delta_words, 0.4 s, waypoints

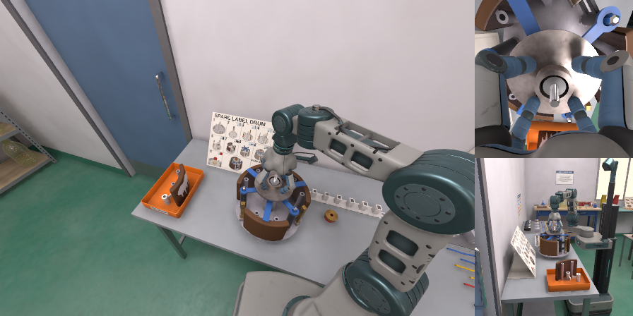R 137 510 387, 0 100 0, -85 0 -52, 71, tips 0 -45 157, 45 0 157, 0 45 157, -45 0 157. Base. Camera 739, 0 71 70, 100 0 0

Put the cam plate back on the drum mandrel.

R up 13 open 5t500499500i502500501m500502500r498500500 B500500500
